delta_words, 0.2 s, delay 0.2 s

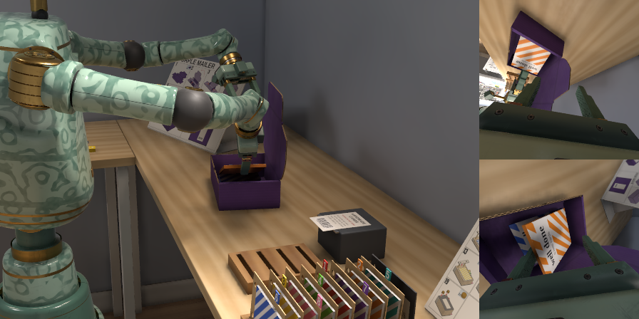R 12 534 1662, -8 78 62, -10 -62 78, 88. L 28 432 1875, 37 73 -57, 85 -1 53, 70. Base. Camera 647, 0 31 95, 100 -1 0

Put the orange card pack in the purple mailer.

R right 2 down 31 near 18 tipnear 19 ccw 1 tipright 3 open 20 B500500500
